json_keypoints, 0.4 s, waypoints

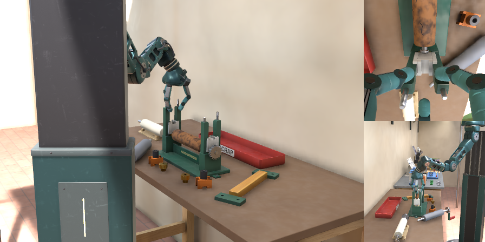R 575 -225 199, 7 4 -100, 1 100 4, 46, tips 0 -26 153, 22 13 152, -36 21 152. Base. Camera -1206 -201 574, 97 -3 -24, -3 -100 1
{"arm": {"points": [566.5, -229.3, 318.8, 575.2, -257.6, 198.0, 575.7, -192.0, 200.5], "thumb": [0.0, -25.6, 152.8], "index": [22.3, 12.8, 152.3], "middle": [-36.5, 21.0, 152.4]}, "base": [0.0, 0.0, 0.000]}

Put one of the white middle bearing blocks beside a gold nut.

{"arm": {"points": [567.0, -228.6, 254.3, 576.6, -256.4, 133.5, 576.4, -191.3, 136.1], "thumb": [0.0, -25.6, 152.9], "index": [22.3, 12.6, 152.3], "middle": [-36.8, 20.9, 152.4]}}
